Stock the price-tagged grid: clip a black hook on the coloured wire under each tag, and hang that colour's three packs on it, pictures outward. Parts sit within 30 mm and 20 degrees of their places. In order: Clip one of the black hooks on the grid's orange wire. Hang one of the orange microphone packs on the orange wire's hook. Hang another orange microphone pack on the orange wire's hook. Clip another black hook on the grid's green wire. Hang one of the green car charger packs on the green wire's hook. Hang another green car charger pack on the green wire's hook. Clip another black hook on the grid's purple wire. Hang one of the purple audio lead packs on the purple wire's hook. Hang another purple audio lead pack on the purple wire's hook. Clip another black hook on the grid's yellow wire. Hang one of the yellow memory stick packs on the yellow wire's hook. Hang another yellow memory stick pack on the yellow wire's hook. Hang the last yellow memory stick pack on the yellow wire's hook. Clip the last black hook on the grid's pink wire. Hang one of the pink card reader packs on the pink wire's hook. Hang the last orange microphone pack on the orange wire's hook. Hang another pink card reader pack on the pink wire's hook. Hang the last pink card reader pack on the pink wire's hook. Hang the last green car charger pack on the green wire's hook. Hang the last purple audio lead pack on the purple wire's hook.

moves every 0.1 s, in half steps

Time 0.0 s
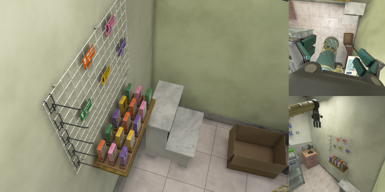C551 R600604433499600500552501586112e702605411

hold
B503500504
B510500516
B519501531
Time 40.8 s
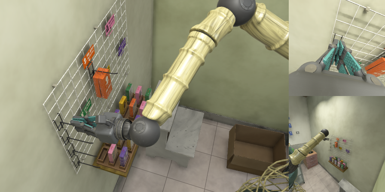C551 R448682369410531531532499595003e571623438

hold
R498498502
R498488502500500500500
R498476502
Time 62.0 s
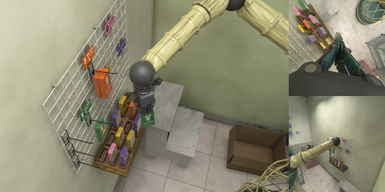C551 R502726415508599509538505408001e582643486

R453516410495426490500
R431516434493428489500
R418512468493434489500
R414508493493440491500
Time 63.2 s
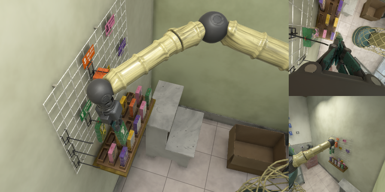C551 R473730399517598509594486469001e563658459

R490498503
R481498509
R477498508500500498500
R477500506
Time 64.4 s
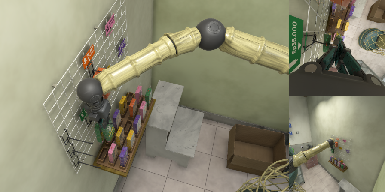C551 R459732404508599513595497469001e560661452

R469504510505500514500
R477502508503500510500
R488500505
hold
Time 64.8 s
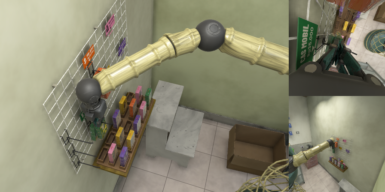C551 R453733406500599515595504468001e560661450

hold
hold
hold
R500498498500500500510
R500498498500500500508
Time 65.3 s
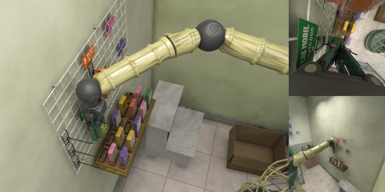C551 R453733406500599515595505468001e560661450

hold
hold
R502496500
R502488500
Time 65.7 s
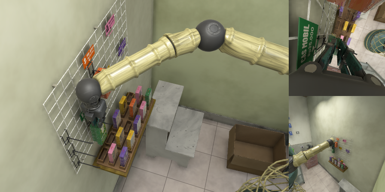C551 R453733406500599515595505469014e560661451

R502480498
R504474498
R517476493502498502500
R537484487502494504500
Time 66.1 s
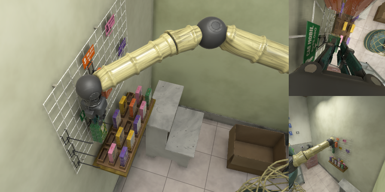C551 R455728405499599516595506469014e561657452

R546488477503484508500
R543484469509468519500
R535480461514454525500
R526474454518448527500
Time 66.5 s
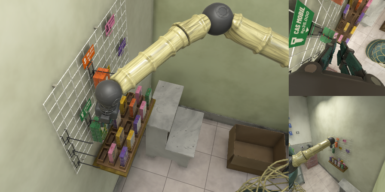C551 R464724399482596520598520492014e566648461

R516472451522448530500
R512470449526450528500
R508468448530452526524e511460485
R504468448534452527500e508462477
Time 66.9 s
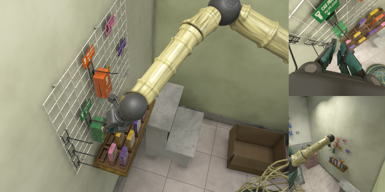C551 R466719390457587525589536530014e570638460

R502468448538454527500e507458466
R502468450542458525500e505456456
R500466448544460525500
R496466450548462524500
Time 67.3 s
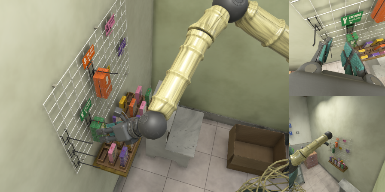C551 R467711377429564529560534572038e571629451

R494468449550466524500
R490468449552470524500
R487474457549474520500
R482484469539482515500e496488446
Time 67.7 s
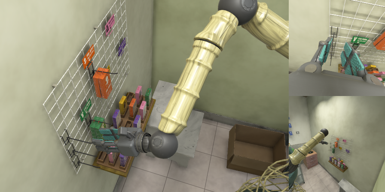C551 R464704366413539530536510593038e572621435

R479494486525490512500
R476504500512496507500
R480504504
hold
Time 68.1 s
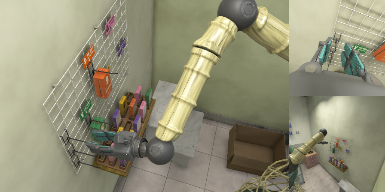C551 R459704365409530530532500595038e571622430

hold
hold
hold
hold
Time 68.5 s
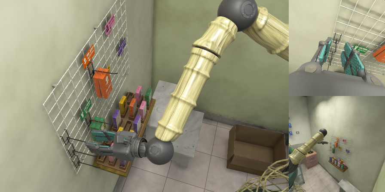C551 R459704365409530530532500595038e570622430

hold
R500502500
hold
hold
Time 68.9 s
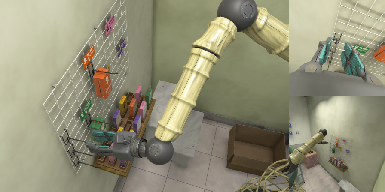C551 R459704365409530530532500595038e570622430

hold
hold
R490502505500500500478
R475508510
R463512513
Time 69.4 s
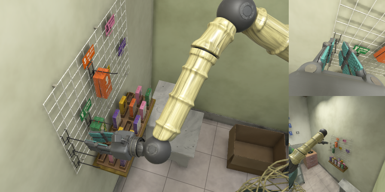C551 R457705366409530530532500595016e570623430

R457514515502500498500
R465510511
R479506506500500500484
R490502503
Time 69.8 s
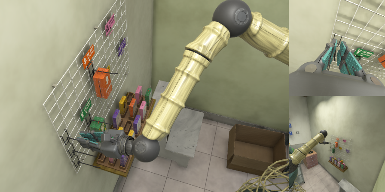C551 R449707369410531531532499595004e567627429

hold
hold
R498498502
R498488502
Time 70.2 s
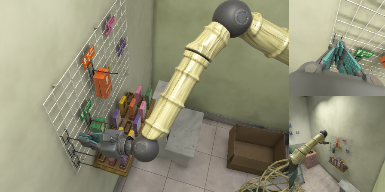C551 R449707369410531530532499595002e567627429

R498478502
R500468502e507490509
R504466500
R523476494
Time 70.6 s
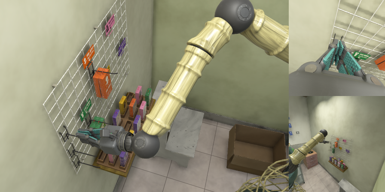C551 R449701369410531530532500595002e569625430

R545488489
R560500505
R564508531
R561514565500500498500e525480564
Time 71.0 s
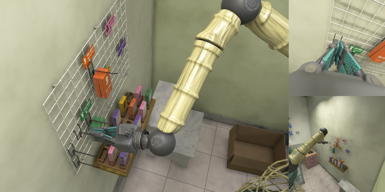C551 R463701372410530530531499595002e573619434

R561520589e530484585
R560520601498500498500
R558522605
R554522606500502496500e539494591
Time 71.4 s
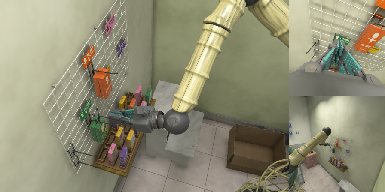C551 R476706394410532529531500595002e581615453

R550522608e543500594
R546524610e545502594
R546522610498500498500e549506592
R544520610e555508593
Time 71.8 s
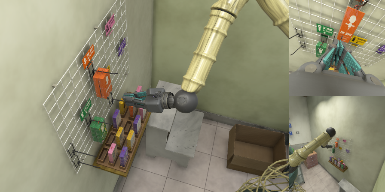C551 R486711418411534529531500595002e591616474

R544522610e557512591
R540522609500502498500e561516591
R537522611e565520589
R536522611500500498500e570522586
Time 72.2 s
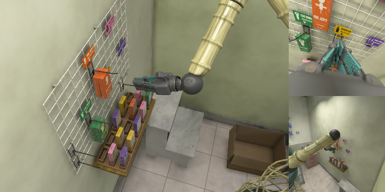C551 R495716443411535529531500595002e605620495

R534520611500500498500e574524582
R532520611e576530580
R527520612500502498500e578532576
R521520614e577534570
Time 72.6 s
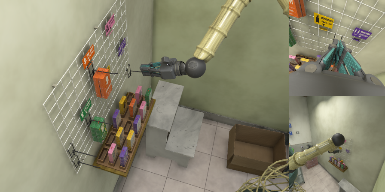C551 R501721465411536529531500595002e621626513

R515522616500500498500e577536564
R503520613500500498500e568534553
R492518606e551530540
R476512582500502498500e523520520
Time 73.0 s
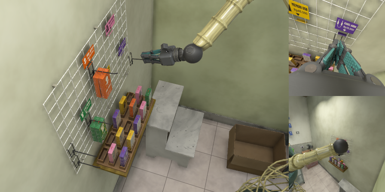C551 R501726492412538529531499595002e636634525

R464506555e498510504
R468502528e488502497
R479498510500500500500e488498495
R490496501
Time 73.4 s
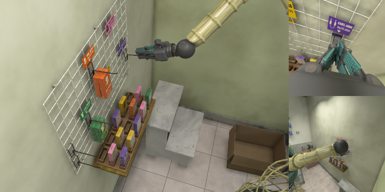C551 R495726499412538529531499595002e635635525

R498498498
hold
hold
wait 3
R500496496
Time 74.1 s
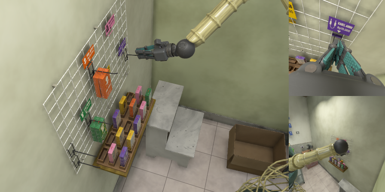C551 R495727498412538529531499595002e634635524

hold
hold
hold
R492500499
R482502501498500500500
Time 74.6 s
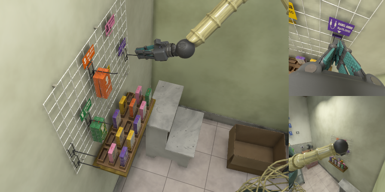C551 R495726498412538529531499595002e633635524

R480502502
R482502501
R492508499
R498514498
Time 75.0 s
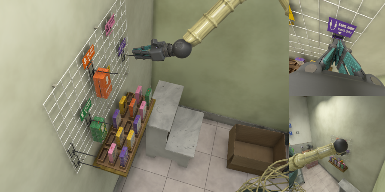C551 R492727499413539529532500595003e631635523

R498520500500498502500
R500518500500500504500
R500514500502500504500
R500510498
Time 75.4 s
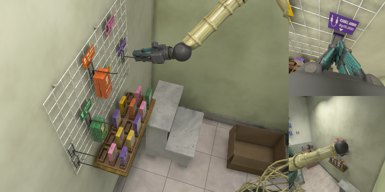C551 R492731499411536529531501595003e630639524

R502506498502500504500
R504502496502500506500
hold
hold
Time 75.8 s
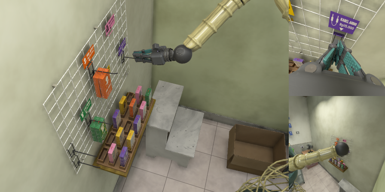C551 R492732499410533529531501595003e630642526

R502500496500500500514
hold
hold
hold
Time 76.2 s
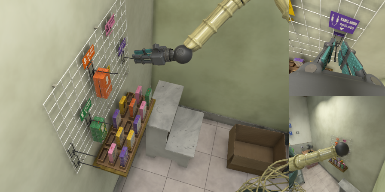C551 R492732498410533529531501595020e630642526

R504500498500500500518
R515494493
R529490488500502500500e523500510
R544488481496506500500e531502514
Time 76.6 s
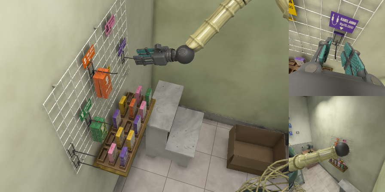C551 R495731497410533529531501595038e633642527

R550492474488510501500e527502512
R542512455476520502500e494506500
R527536438462532501500e457510487
R512556421450540498500e424514470
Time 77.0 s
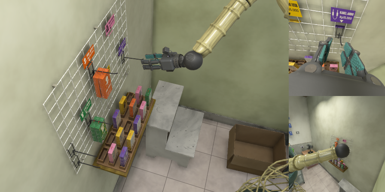C551 R504733490414537535542514590038e632643527

R501566412444544494500e409516461
R495566415445542490500e413520459
R492562425449538486500
R489558433453534482500
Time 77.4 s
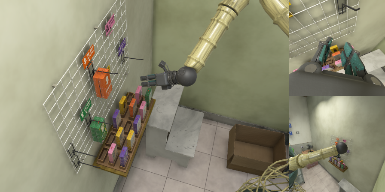C551 R504748471431560541571544555038e613647518

R487550439455532481500
R486546445457530481500
R486544451462528479500
R485542457464526477500e463526479
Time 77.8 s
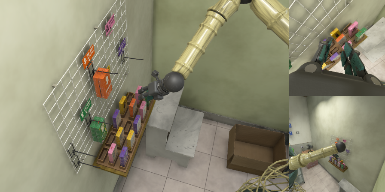C551 R501759458451581533587544521038e602650511

R485540459466526475500
R485540463468526473500
R483536467470526474500
R482536471470526474500
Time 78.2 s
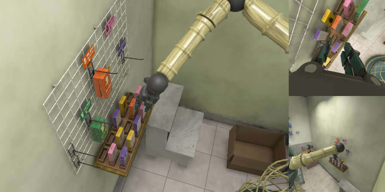C551 R498767451472594521595530496038e594657506

R482534475472526472500
R479534484476524472500
R477530490478520476500
R480522496485514485500
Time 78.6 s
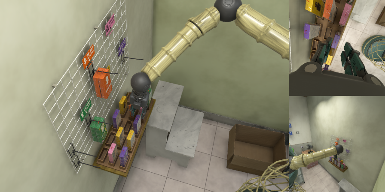C551 R492776446497600502596504471038e586666501

R484512501494506494500
R492504501
hold
hold
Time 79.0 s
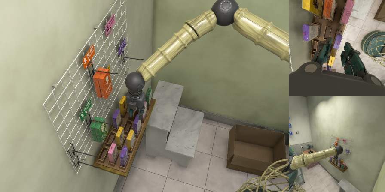C551 R490778446500600500595500469038e585669499

hold
hold
R500500500
hold
R502500500
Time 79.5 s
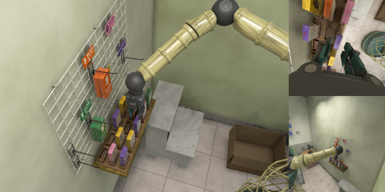C551 R490778447500600500595500469038e585669499

hold
hold
R502524500500500500488
R504546500
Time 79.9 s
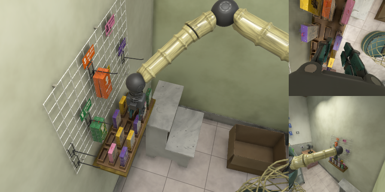C551 R491782447500600500595500469035e584670499

R502544500500500498500
R500526500500502498473
R502510498
hold
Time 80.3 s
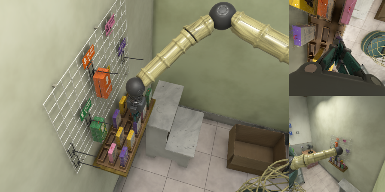C551 R491787447501600500595499468001e583673498

hold
R500496500
R500484500
R500468498
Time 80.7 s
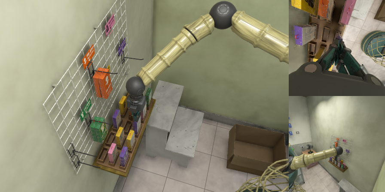C551 R491785447501600500595499468001e583672499

R500454498
R502444500500506500500
R510442501500528498500
R520446504500552496500
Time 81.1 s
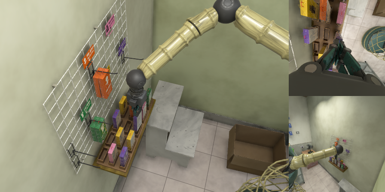C551 R492773447501600500589499454001e586666500

R525444510500568496500
R529440514500576496500
R533442521500578494500
R536446527501580492500
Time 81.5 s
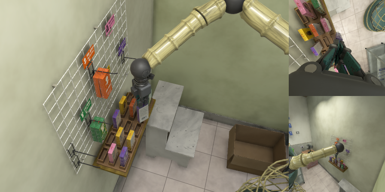C551 R499760451504600499549497413001e592657504

R536448533500580494500
R535452537502578494500e542472527
R535452541503580492500
R535456543505580492500
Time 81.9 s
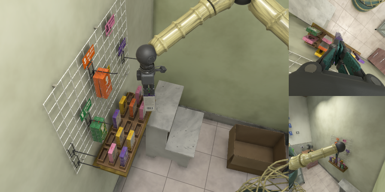C551 R507750460507600497489498401001e602650511

R533456545505580492500
R530458547505580492500
R528460548507580492500
R528462552507578492500
